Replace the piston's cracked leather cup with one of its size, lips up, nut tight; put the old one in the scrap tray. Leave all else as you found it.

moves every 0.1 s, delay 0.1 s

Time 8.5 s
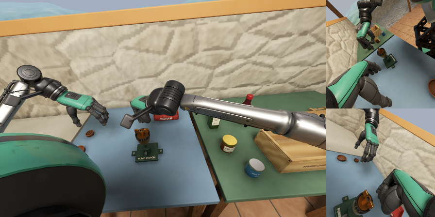C536 R471575330479595523437469571000t521544580i518546624m506544574r490540566l478538560e570538258 L423576332501600500400501497086t515504624i521402625m504403625r488402622l473406607e385567262

hold
hold
R499500500
R496504500
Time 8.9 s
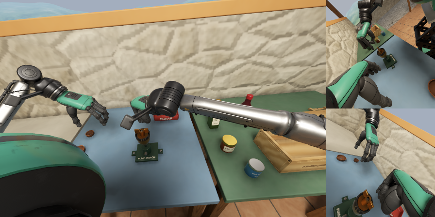C536 R471575330480595524437469571000t521544580i518546624m506544574r490540566l478538560e570538258 L423576332501600500400501497086t515504624i521402625m504403625r488402622l473406607e385567262

R494509501
R495513501
R498514500
R498513498
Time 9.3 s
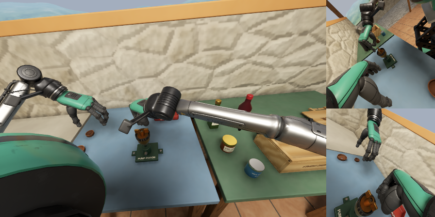C536 R469580331480595523437469571000t521544580i518546624m506544574r490540566l478538560e568540259 L423576332501600500400501497086t515504624i521402625m504403625r488402622l473406607e385567262

R496511496
R494507493
R493503491
R495501490
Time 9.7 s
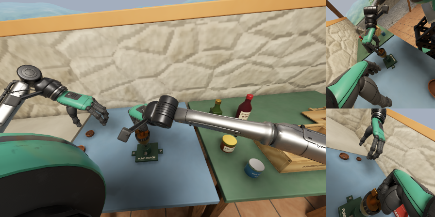C536 R467584328479595523437469571000t521544580i518546624m506544574r490540566l478538560e567542259 L423576332501600500400501497086t515504624i521402625m504403625r488402622l473406607e385567262

R498500489
R500500488
R503499487i500502501
R507499487i500502501
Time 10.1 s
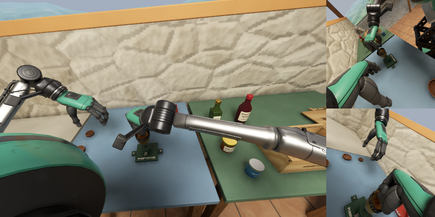C536 R466584324479595523437469571000t521544580i517547624m506544574r490540566l478538560e568543259 L423576332501600500400501497086t515504624i521402625m504403625r488402622l473406607e384567262

R512499488
R519500494
R524499501
R522499512i500497499
